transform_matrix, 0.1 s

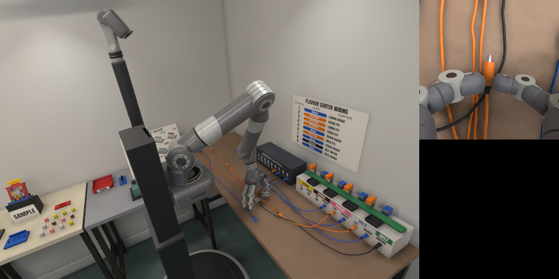R 420 -60 25, -3 -46 -89, -99 -8 8, 5, tips 0 -16 158, 30 106 171, 0 13 161, -30 100 174. Base. Camera -148 -779 882, 36 82 -45, 88 -46 -14
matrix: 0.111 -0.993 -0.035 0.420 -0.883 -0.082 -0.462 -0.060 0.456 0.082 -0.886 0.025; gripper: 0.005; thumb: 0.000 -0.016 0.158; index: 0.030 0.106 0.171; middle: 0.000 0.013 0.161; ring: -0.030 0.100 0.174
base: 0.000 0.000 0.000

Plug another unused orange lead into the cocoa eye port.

matrix: 0.176 -0.984 -0.001 0.435 -0.870 -0.155 -0.468 -0.071 0.461 0.083 -0.884 0.034; gripper: 0.000; thumb: 0.000 -0.013 0.156; index: 0.030 0.103 0.173; middle: 0.000 0.007 0.157; ring: -0.030 0.099 0.174
